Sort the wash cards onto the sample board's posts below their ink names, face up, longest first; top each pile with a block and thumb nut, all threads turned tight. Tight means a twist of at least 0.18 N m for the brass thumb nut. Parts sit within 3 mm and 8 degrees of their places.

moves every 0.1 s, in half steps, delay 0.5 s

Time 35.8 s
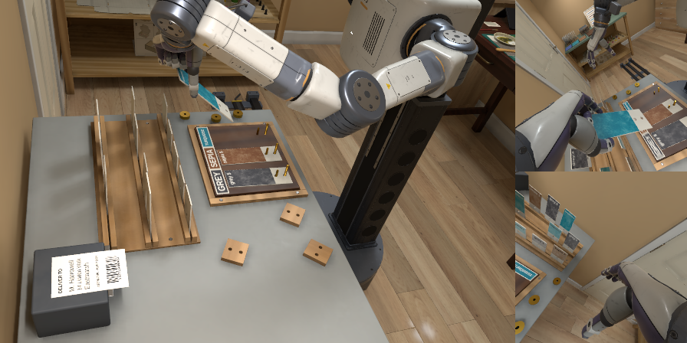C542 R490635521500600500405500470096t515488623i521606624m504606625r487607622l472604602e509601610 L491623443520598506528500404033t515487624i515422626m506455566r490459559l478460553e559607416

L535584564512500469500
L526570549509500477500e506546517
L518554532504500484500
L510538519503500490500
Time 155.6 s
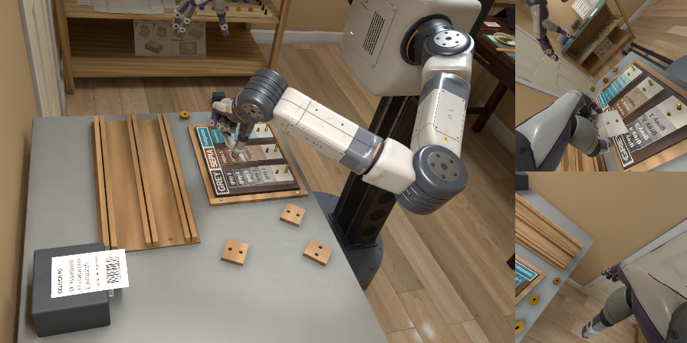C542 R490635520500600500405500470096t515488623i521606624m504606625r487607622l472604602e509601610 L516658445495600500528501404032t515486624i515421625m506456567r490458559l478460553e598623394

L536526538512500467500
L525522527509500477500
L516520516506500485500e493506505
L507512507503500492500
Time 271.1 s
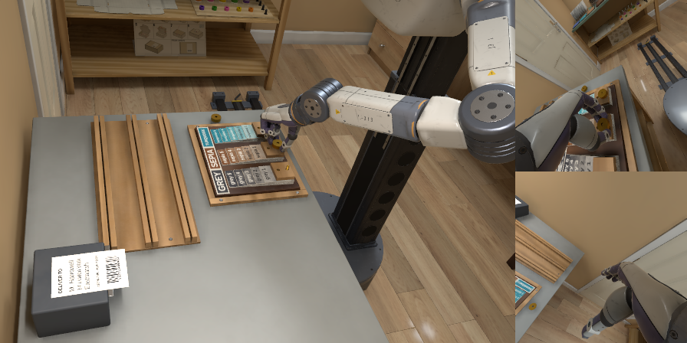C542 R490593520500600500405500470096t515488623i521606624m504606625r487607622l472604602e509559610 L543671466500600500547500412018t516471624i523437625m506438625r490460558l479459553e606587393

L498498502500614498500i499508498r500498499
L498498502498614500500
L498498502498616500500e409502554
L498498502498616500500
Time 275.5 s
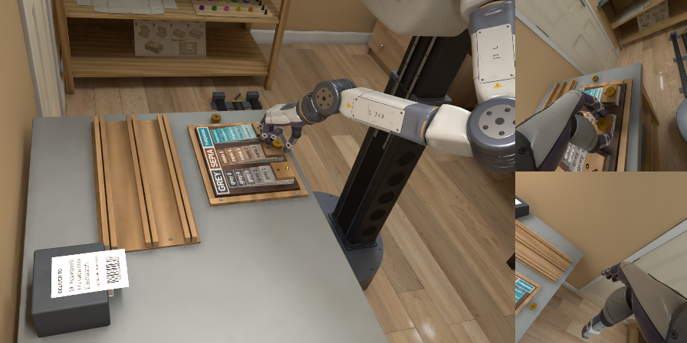C542 R490593520500600500405500470096t515488623i521606624m504606625r487607622l472604602e509559611 L544671466501600500585500447031t515476624i524430625m506430625r490460566l479460559e617596395

L502500502498406500500
L502500502498432498500
L502502502498466498500
L502502500498488498500
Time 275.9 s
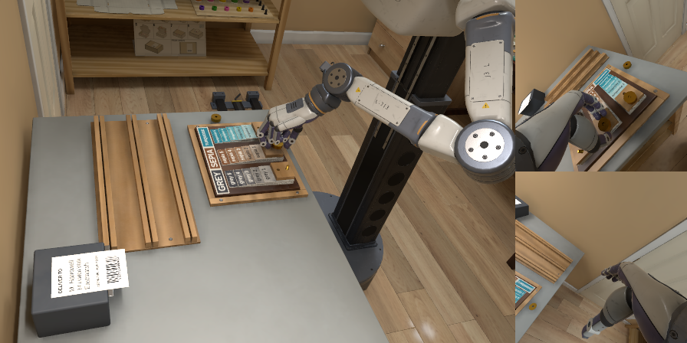C542 R490593520500600500405500470096t515488623i521606624m504606625r487607622l472604602e509559611 L543671466500600501599500514031t515476624i524430625m506430625r490460566l479460559e622611403

hold
hold
L500500502500504500500t500495500i500505500m500505500
L500500502500506500500
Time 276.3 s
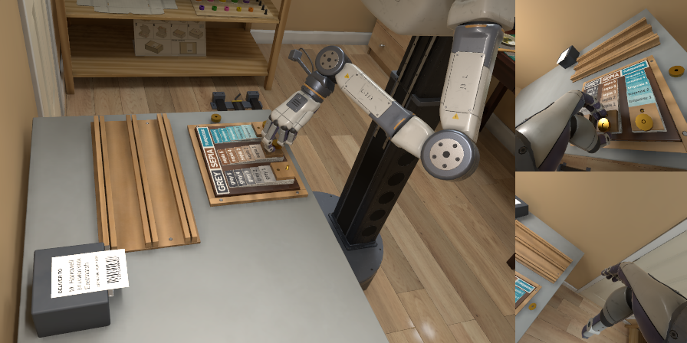C542 R490593521500600500405500470096t515488623i521606624m504606625r487607622l472604602e509559611 L543670466499600501574500568031t515476624i524430625m506430625r490460566l479460559e618628419

L500500500500506500500t500496500i500505500m500506500
L500500500500504500500t500501500i500505500m500506500
L500500500500504500500i500505500m500506500
L500500500500508500500t500498500i500501500m500501499
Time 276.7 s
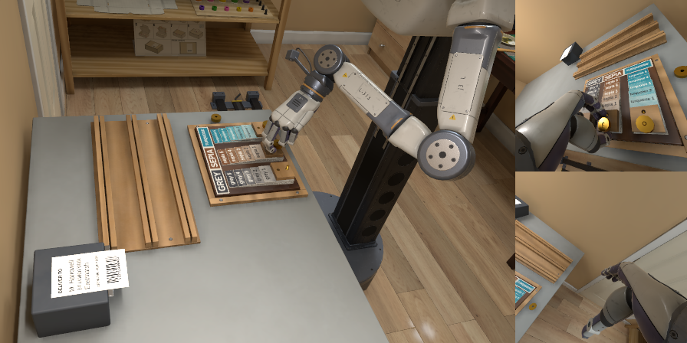C542 R490593520500600500405500470096t515488623i521606624m504606625r487607622l472604602e509559610 L543671466499600500572500569031t515476624i524430625m506430626r490460566l479460559e618630421

L500502500500524500500t501490498i499502499m500503498r500500499
L502502502500542500500t501484496i499505498m500505497r500500497l500500497e509462457
L500500500500572500500t501482495i499508498m500508497
L498500500500598500500i499508497r500500497
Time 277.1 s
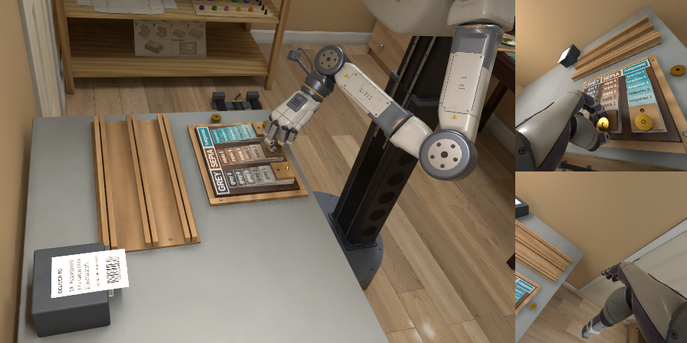C542 R490593520500600500405500470096t515488623i521606624m504606625r487607622l472604602e509559611 L543671466499600500575500566022t515474624i524437626m506438626r490460566l479460559e618629420

L500500500500612500500t501483495i498509497m500509497r500500497l501499498
L500500500500612500500m500508497r500500497l501499498
L500500500502600500500r500500497l500499498
L502500500502592500500e470424460
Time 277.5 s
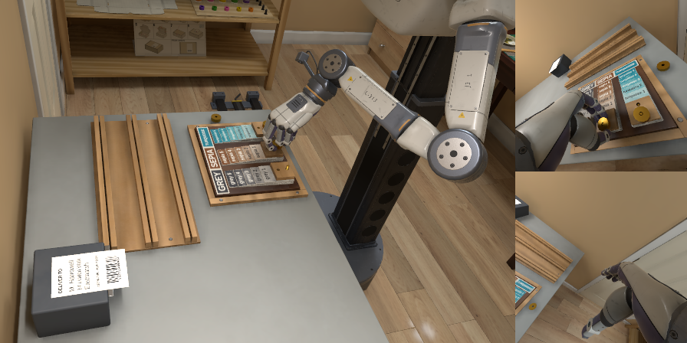C542 R490593521500600500405500470096t515488623i521606624m504606625r487607622l472604602e509559611 L543671466500600500588500548019t515471624i524437625m506437625r490460564l479460557e619625415

L502500500502584500500r500499497l500500498
L500500500502578500500
L500500500502576500500l500499498e435440486
L500500500500576500500r499499499e424446495
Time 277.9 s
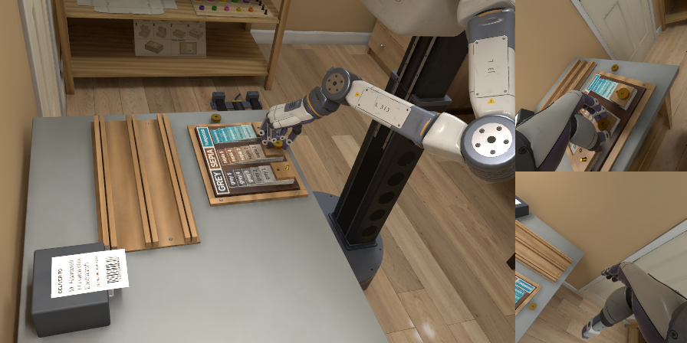C542 R490593520500600500405500470096t515488623i521606624m504606625r487607622l472604602e509559611 L543671466500600499596500473018t515471624i523437625m506438625r490460560l479459555e622607400

L500500498498576500500
L500500500500576498500
L500500500500582498500r500498499l500500499
L500500500500596500500
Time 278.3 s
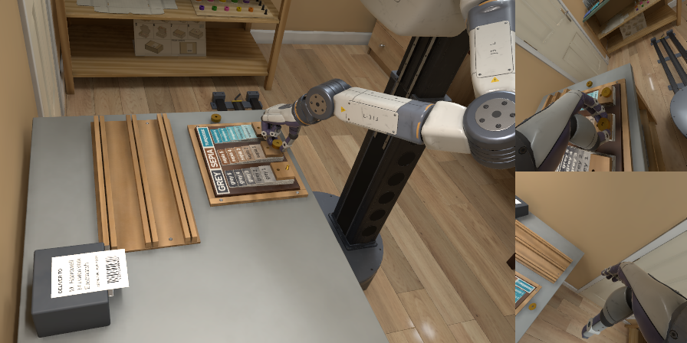C542 R490593520500600500405500470096t515488623i521606624m504606625r487607622l472604602e509559610 L543671466499600500559501419018t515471624i523437625m506438625r491459557l479459552e610590393

L500500500500610500500e417512535
L500500500500614498500
L500500500498616498500
L500498502498614500500e411502554
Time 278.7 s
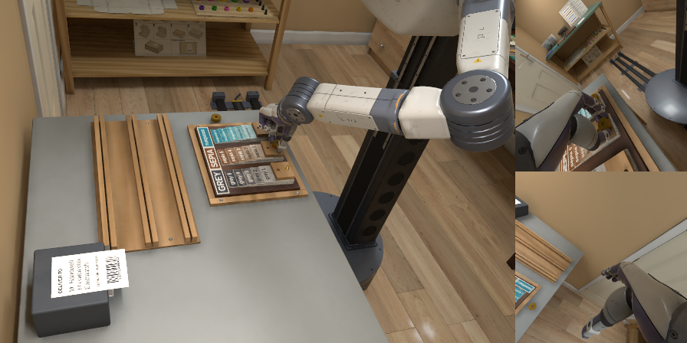C542 R490593521500600500405500470096t515488623i521606624m504606625r487607622l472604602e509559610 L543671466499600500508500400018t516471624i523437625m507438625r490458556l478458551e599587395

L500498500498614500500
L500500500498616500500
L500500502498616500500e431488554
L500498502498614500500
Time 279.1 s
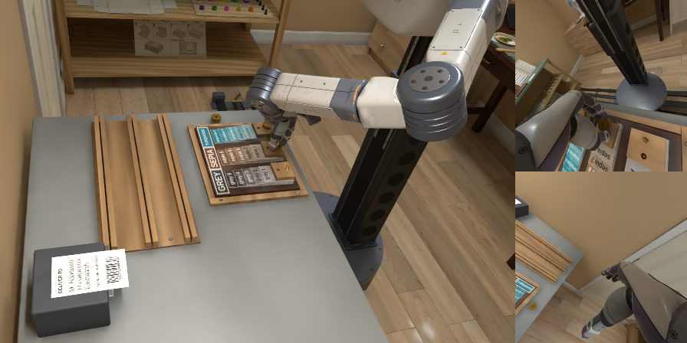C542 R490593520500600500405500470096t515488623i521606624m504606625r487607622l472604602e509559610 L543671466499600501443500418018t516471624i523437625m507438625r490457556l478458551e586589401

L498498500498614500500
L498498502498614500500
L498498502498606502500e464478534
L500498502498586502500t499484495
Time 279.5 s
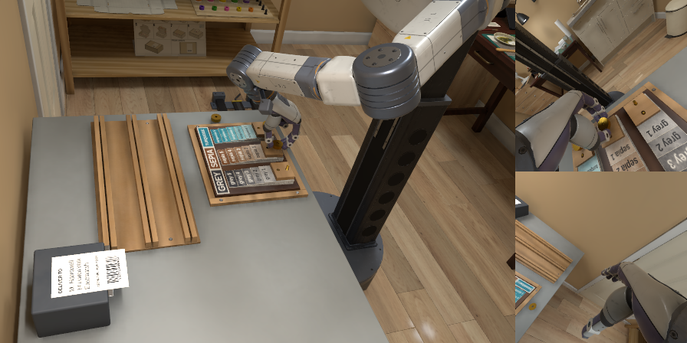C542 R490593520500600500405500470096t515488623i521606624m504606625r487607622l472604602e509559610 L543671466499600501400499497018t516471624i523437625m507438625r490457556l478458551e567588414

L500498502498560502500
L500498500500530500500
hold
hold
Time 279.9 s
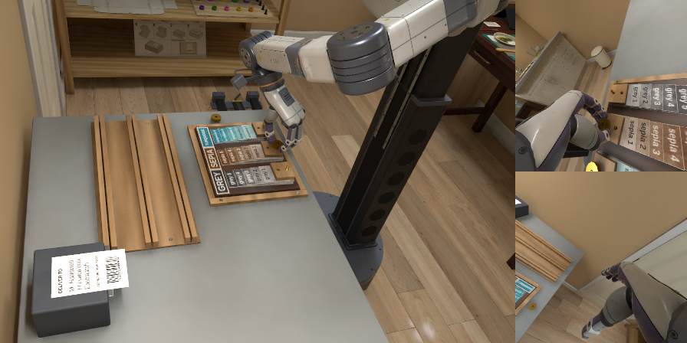C542 R490593520500600500405500470096t515488623i521606624m504606625r487607622l472604602e509559610 L543671466500600501428499569018t516471624i523437625m507438625r490457556l478458551e558585422

L500498502
hold
hold
hold
